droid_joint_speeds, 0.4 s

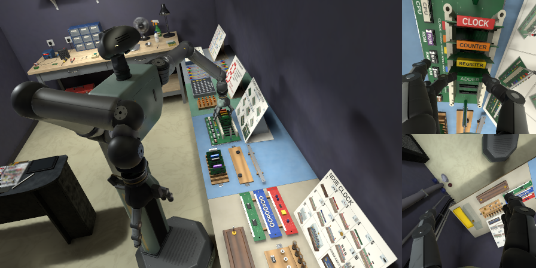R joints -7 139 2 94 -77 48 13, 426 -528 584, 0 1 -100, 0 100 1, 126, tips 0 -75 145, 23 74 147, 0 74 147, -23 74 147. L joints 74 93 -124 81 -41 8 -70, 246 673 100, 0 -1 -100, 88 47 0, 44, tips 0 33 144, 23 -77 145, 0 -28 145, -23 -83 143. Torso joints 938. Base. Camera 789 -895 1188, -35 73 -59, 93 34 -13

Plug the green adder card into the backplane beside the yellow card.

[0.01, -0.01, -0.02, -0.01, 0.00, 0.00, -0.03, 0.00, 0.000, 0.000, 0.000, 0.000, 0.000, 0.000, 0.000, 0.000, 0.000, 0.000, 0.000, 0.000, 0.06, 0.13, 0.12, 0.12, -0.18, -0.08, -0.07, 0.66, 0.000, 0.054, 0.013, 0.000, 0.000, 0.000, 0.000, -0.077, 0.028, 0.000, 0.010, 0.008, -0.001, 0.000, 0.000, 0.000]
